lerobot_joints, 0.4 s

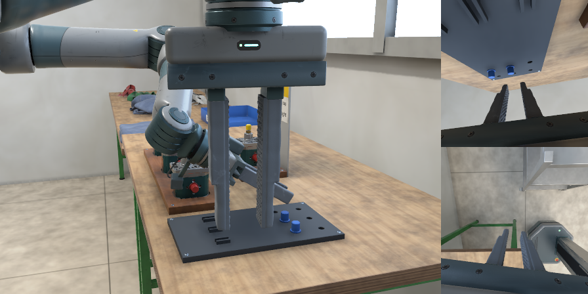R joints 98 81 -79 116 100 -105 -44, 453 -491 212, 1 1 -100, -99 17 0, 28. L joints 90 2 -114 106 -154 85 114, 668 -108 72, 84 -9 -53, 12 99 1, 28. Torso joints 721. Base. Camera 333 -836 368, 27 93 -25, 96 -28 -1
{"right_j1.pos": 97.7, "right_j2.pos": 80.6, "right_j3.pos": -79.2, "right_j4.pos": 115.9, "right_j5.pos": 99.6, "right_j6.pos": -105.3, "right_j7.pos": -43.7, "right_grip.pos": 22, "left_j1.pos": 90.5, "left_j2.pos": 2.0, "left_j3.pos": -114.0, "left_j4.pos": 106.4, "left_j5.pos": -153.9, "left_j6.pos": 85.3, "left_j7.pos": 114.0, "left_grip.pos": 22, "t1.pos": 721.2, "forward.pos": 0.0, "left.pos": 0.0, "turn_left.pos": 0.0}

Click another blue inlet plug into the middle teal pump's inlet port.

{"right_j1.pos": 97.8, "right_j2.pos": 80.7, "right_j3.pos": -79.2, "right_j4.pos": 115.9, "right_j5.pos": 99.6, "right_j6.pos": -105.2, "right_j7.pos": -43.7, "right_grip.pos": 22, "left_j1.pos": 89.5, "left_j2.pos": 2.3, "left_j3.pos": -115.6, "left_j4.pos": 106.8, "left_j5.pos": -158.0, "left_j6.pos": 84.3, "left_j7.pos": 114.7, "left_grip.pos": 22, "t1.pos": 721.3, "forward.pos": 0.0, "left.pos": -0.1, "turn_left.pos": 0.0}
